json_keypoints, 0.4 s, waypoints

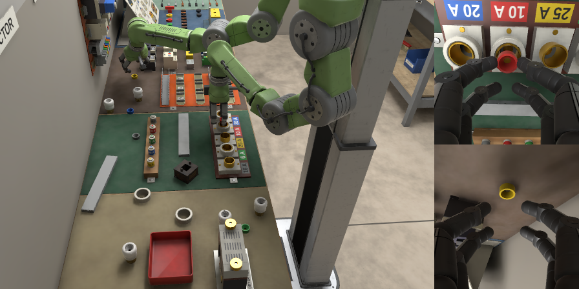R 602 -523 68, 20 -50 -84, 91 41 -3, 36, tips 18 -26 147, 18 26 147, -18 26 147, -18 -26 147. L 280 -128 69, 0 0 -100, -1 100 0, 21, tips 19 19 147, 18 -18 147, -18 -14 146, -18 15 146. Base. Camera 392 1032 927, -7 -76 -64, -100 8 2
{"right": {"points": [578.4, -462.3, 168.4, 577.1, -534.4, 68.5, 627.7, -511.3, 66.7], "thumb": [18.1, -25.9, 147.0], "index": [18.4, 25.8, 146.6], "middle": [-18.4, 25.7, 146.7], "ring": [-18.4, -25.9, 146.7]}, "left": {"points": [280.0, -127.9, 189.0, 280.2, -107.5, 69.0, 280.4, -148.7, 69.1], "thumb": [18.5, 18.9, 146.7], "index": [18.4, -18.3, 146.7], "middle": [-18.4, -13.7, 145.8], "ring": [-18.4, 15.1, 145.9]}, "base": [0.0, 0.0, 0.000]}

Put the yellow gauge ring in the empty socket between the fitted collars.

{"right": {"points": [578.8, -460.1, 161.8, 577.4, -533.0, 62.5, 629.1, -512.7, 62.3], "thumb": [18.1, -25.4, 146.6], "index": [18.4, 25.6, 146.2], "middle": [-18.4, 26.0, 146.8], "ring": [-18.4, -25.6, 146.9]}, "left": {"points": [279.6, -127.6, 189.2, 279.8, -114.6, 69.2, 279.9, -140.8, 69.2], "thumb": [18.5, 15.9, 145.8], "index": [17.4, -13.8, 145.7], "middle": [-18.4, -14.7, 145.8], "ring": [-18.4, 16.0, 145.9]}, "base": [-0.2, -0.2, 0.000]}
